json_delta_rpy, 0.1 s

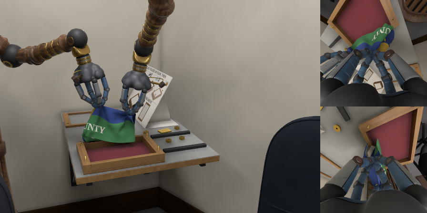R 361 -492 169, -7 19 -98, -86 49 16, 0, tips 0 -8 178, 9 2 178, -3 11 177, -17 1 178. L 304 -362 204, 9 -22 -97, -72 66 -22, 5, tips 0 8 178, 10 -1 178, 0 -17 177, -10 -1 178. Base. Camera -886 -980 587, 92 26 -29, 28 -96 1

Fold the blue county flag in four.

{"right": {"position": {"x": 6.3, "y": 6.4, "z": 1.5}, "rotation": {"roll": 2.5, "pitch": 0.9, "yaw": -2.8}}, "left": {"position": {"x": 13.8, "y": 5.3, "z": 10.4}, "rotation": {"roll": -0.7, "pitch": -0.8, "yaw": -2.7}, "grip": 0.00}}
